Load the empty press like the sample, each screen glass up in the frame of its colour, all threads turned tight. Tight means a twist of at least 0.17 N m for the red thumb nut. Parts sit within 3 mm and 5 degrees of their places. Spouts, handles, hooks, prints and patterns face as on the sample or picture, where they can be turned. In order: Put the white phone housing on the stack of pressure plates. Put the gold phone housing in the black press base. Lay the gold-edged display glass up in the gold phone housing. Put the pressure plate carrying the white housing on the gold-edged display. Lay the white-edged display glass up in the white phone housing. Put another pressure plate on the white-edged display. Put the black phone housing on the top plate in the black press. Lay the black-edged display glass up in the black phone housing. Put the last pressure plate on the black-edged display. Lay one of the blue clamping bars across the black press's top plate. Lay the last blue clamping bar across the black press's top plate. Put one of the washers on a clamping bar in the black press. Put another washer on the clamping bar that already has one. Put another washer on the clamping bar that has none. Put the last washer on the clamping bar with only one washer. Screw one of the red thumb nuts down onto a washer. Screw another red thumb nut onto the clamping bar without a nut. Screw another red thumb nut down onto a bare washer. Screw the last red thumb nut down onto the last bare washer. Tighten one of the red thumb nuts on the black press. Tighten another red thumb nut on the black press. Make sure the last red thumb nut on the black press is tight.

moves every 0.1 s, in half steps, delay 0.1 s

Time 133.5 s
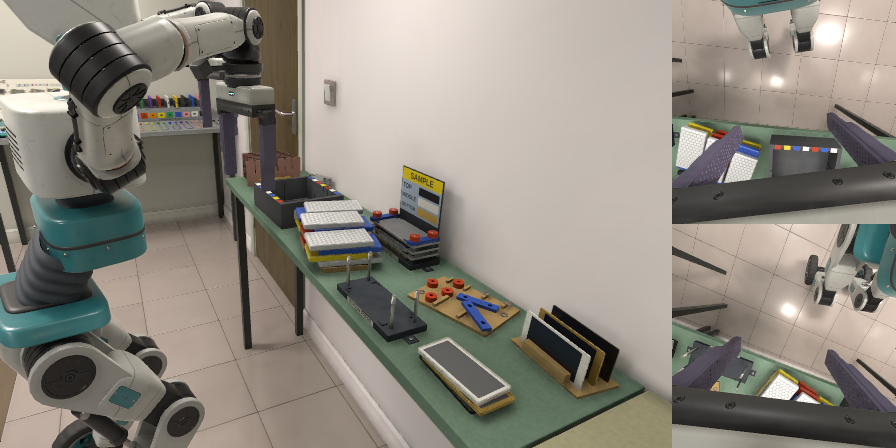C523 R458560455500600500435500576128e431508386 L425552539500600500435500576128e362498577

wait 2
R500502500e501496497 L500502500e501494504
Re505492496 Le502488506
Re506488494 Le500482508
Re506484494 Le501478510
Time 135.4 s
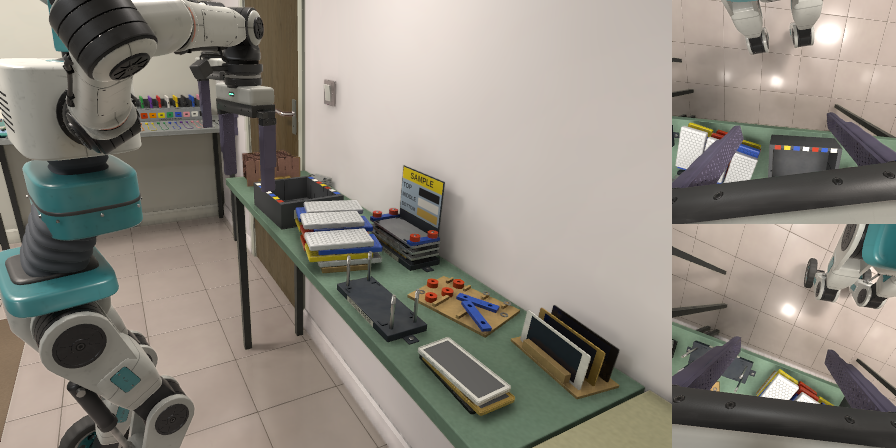C523 R458560455500600500435500576128e435497383 L425552539500600500435500576128e363485582

R503504497503504501500
R503508495504504501500e499520490
R505512494505506503500e502530487
R505516494505508503500e504534486
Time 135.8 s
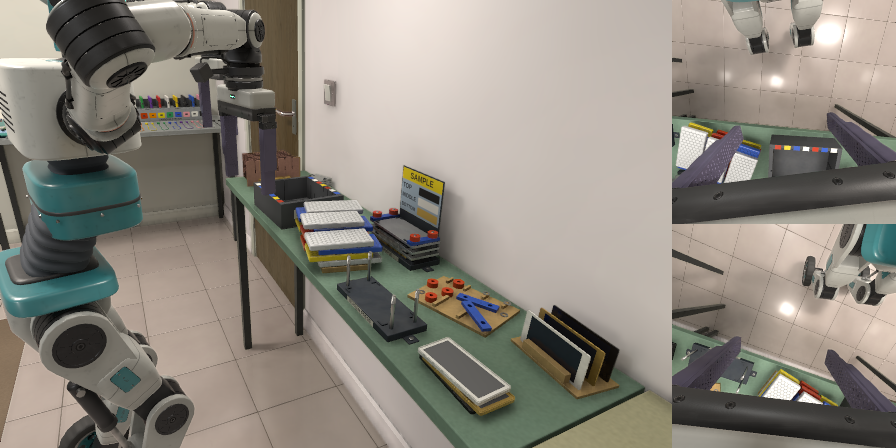C523 R459562454499600503437498578128e435499382 L425552539500600500435500576128e363485582

R505520494506508505500e504536486
R503522497506508505500e508544485
R502526499506508505500e511550488
R502528506506506505500e517552493
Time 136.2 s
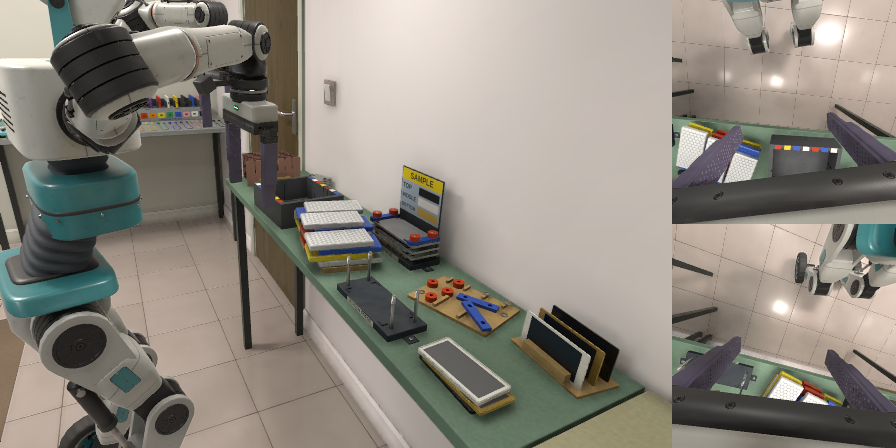C523 R460566453496600507442492581128e436508379 L425552539500600500435500576128e363485582

R501530510506502505500e520552498
R500530513504502505500e523552501
R501530516504500505500e528550508
R501530523e531544513
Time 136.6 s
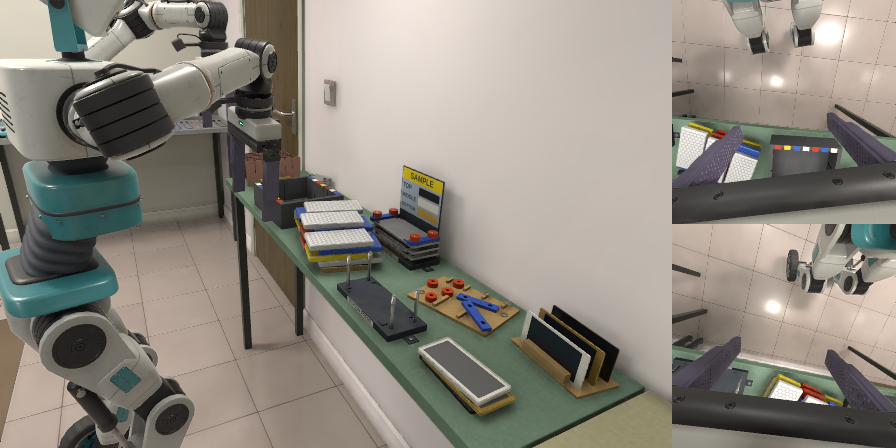C523 R460573456492599511445486582128e440519378 L425552539500600500435500576128e363485582

R501528523500496500500e536540520
R501524523497494499500e536532522
R501520523496494499500e537520524
R503518522495494497500e535514527
